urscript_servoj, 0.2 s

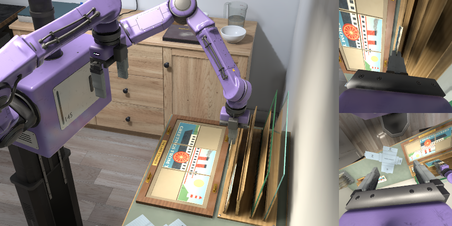R joints 147 30 85 109 104 119 -140, 290 -44 504, 0 0 -100, 0 100 0, 94. L joints 124 40 27 94 -45 -60 -32, 527 309 134, 1 0 -100, 98 20 1, 1. Torso joints 844. Base. Camera 837 -778 1068, -37 72 -59, 89 45 -1
servoj([2.5590, 0.5278, 1.4877, 1.9111, 1.8130, 2.0734, -2.4411]) # right
rq_move(0) # right
servoj([2.1575, 0.6975, 0.4659, 1.6484, -0.7913, -1.0535, -0.5639]) # left
rq_move(253) # left
set_torso([0.844])
set_base([0.000, 0.000, 0.0000])

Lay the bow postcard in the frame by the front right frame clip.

servoj([2.5582, 0.5289, 1.4874, 1.9130, 1.8127, 2.0717, -2.4399]) # right
servoj([2.2519, 0.6897, 0.4333, 1.8601, -0.8477, -1.0283, -0.4023]) # left
rq_move(255) # left
set_base([0.000, 0.000, 0.0006])
